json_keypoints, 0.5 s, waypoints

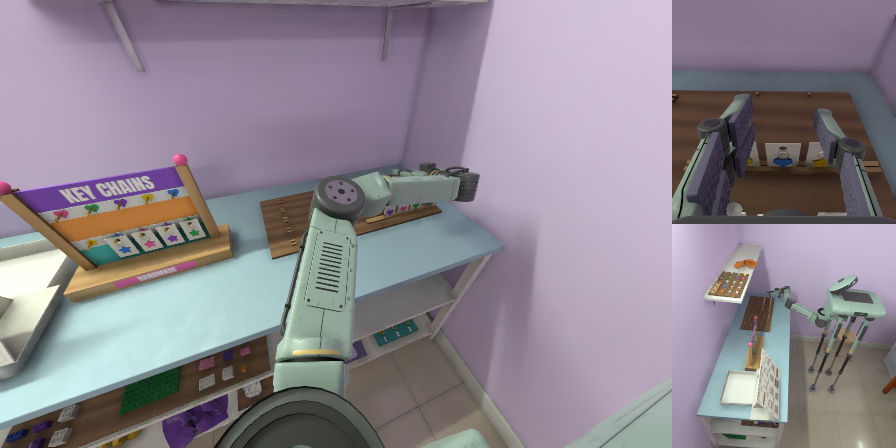R 812 -504 159, 94 1 -34, 1 -100 0, 53. Base. Head -21 42. Camera 235 -30 551, 70 -27 -66, -35 -94 0
{"arm": {"points": [699.1, -505.0, 200.4, 811.5, -467.8, 159.2, 812.2, -540.4, 159.5]}, "base": [0.0, 0.0, 0.000], "head": [-0.362, 0.725]}

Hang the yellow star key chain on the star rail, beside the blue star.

{"arm": {"points": [712.5, -559.4, 168.4, 825.4, -523.5, 127.3, 825.2, -596.1, 127.5]}, "base": [0.1, -0.1, 0.000], "head": [-0.360, 0.725]}
